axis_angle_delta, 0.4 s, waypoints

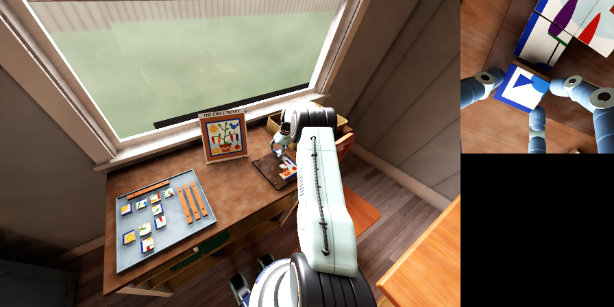R 481 -396 51, -2 2 -100, -4 100 2, 45, tips 0 -46 147, 20 12 147, -20 12 146. Base. Camera 45 172 717, 61 -33 -72, -48 -88 0

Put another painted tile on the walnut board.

position: -0.2 0.0 -1.7; rotation: 0.28 0.56 0.78 0.8; gripper: 3.0; thumb: 0.0 0.3 -0.1; index: 0.0 -0.2 0.0; middle: 0.0 -0.3 -0.1
